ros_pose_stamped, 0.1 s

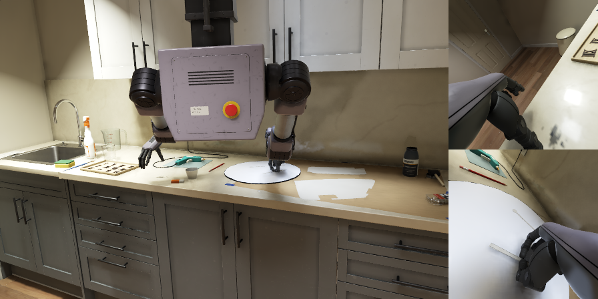R 680 -174 7, 1 1 -100, 93 36 1, 0, tips 16 36 108, 21 52 110, 5 45 63, -12 43 56, -28 40 51. L 582 424 92, 8 0 -100, 71 -70 6, 96, tips 15 12 123, 26 -105 124, 5 -106 125, -16 -106 122, -40 -102 103. Base. Camera -1046 -156 536, 96 13 -23, 12 -99 -5
right_pose: {position: {x: 0.6799, y: -0.1740, z: 0.0072}, orientation: {x: 0.568, y: 0.823, z: 0.006, w: 0.000}}
right_gripper: {position: 0.0000}
right_thumb: {thumb_x: 0.0157, thumb_y: 0.0356, thumb_z: 0.1080}
right_index: {index_x: 0.0213, index_y: 0.0520, index_z: 0.1097}
right_middle: {middle_x: 0.0050, middle_y: 0.0452, middle_z: 0.0625}
right_ring: {ring_x: -0.0118, ring_y: 0.0428, ring_z: 0.0556}
right_little: {little_x: -0.0277, little_y: 0.0399, little_z: 0.0506}
left_pose: {position: {x: 0.5822, y: 0.4239, z: 0.0919}, orientation: {x: 0.922, y: 0.385, z: 0.038, w: 0.015}}
left_gripper: {position: 0.0960}
left_thumb: {thumb_x: 0.0150, thumb_y: 0.0120, thumb_z: 0.1231}
left_index: {index_x: 0.0259, index_y: -0.1054, index_z: 0.1244}
left_middle: {middle_x: 0.0050, middle_y: -0.1062, middle_z: 0.1253}
left_ring: {ring_x: -0.0161, ring_y: -0.1064, ring_z: 0.1217}
left_little: {little_x: -0.0397, little_y: -0.1020, little_z: 0.1032}
base: {forward: 0.0000, left: 0.0000, turn_left: 0.000}

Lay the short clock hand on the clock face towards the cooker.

right_pose: {position: {x: 0.6816, y: -0.1754, z: 0.0052}, orientation: {x: 0.568, y: 0.823, z: 0.006, w: 0.001}}
right_gripper: {position: 0.0003}
right_thumb: {thumb_x: 0.0167, thumb_y: 0.0419, thumb_z: 0.1055}
right_index: {index_x: 0.0213, index_y: 0.0465, index_z: 0.1063}
right_middle: {middle_x: 0.0050, middle_y: 0.0444, middle_z: 0.0631}
right_ring: {ring_x: -0.0116, ring_y: 0.0427, ring_z: 0.0558}
right_little: {little_x: -0.0274, little_y: 0.0397, little_z: 0.0509}
left_pose: {position: {x: 0.5821, y: 0.4240, z: 0.0920}, orientation: {x: 0.922, y: 0.385, z: 0.038, w: 0.015}}
